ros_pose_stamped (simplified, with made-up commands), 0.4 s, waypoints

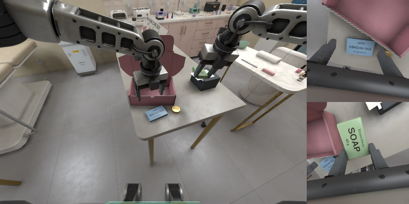R 504 -209 173, 24 11 -96, 4 -99 -10, 46. L 441 14 114, 10 4 -99, 36 -93 0, 90. Base. Head 0 49. Camera 118 0 434, 66 0 -75, 0 -100 0
right_pose: {position: {x: 0.5036, y: -0.2094, z: 0.1732}, orientation: {x: -0.991, y: -0.012, z: -0.122, w: 0.053}}
right_gripper: {position: 0.0463}
left_pose: {position: {x: 0.4414, y: 0.0138, z: 0.1136}, orientation: {x: -0.981, y: -0.185, z: -0.053, w: 0.009}}
left_gripper: {position: 0.0901}
base: {forward: 0.0000, left: 0.0000, turn_left: 0.000}
head: {pan: 0.001, tilt: 0.850}

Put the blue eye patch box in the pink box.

right_pose: {position: {x: 0.5037, y: -0.2093, z: 0.1732}, orientation: {x: -0.991, y: -0.012, z: -0.123, w: 0.054}}
right_gripper: {position: 0.0433}
left_pose: {position: {x: 0.4173, y: -0.0154, z: 0.0585}, orientation: {x: -0.971, y: -0.235, z: -0.036, w: 0.009}}
base: {forward: -0.0002, left: 0.0000, turn_left: 0.000}
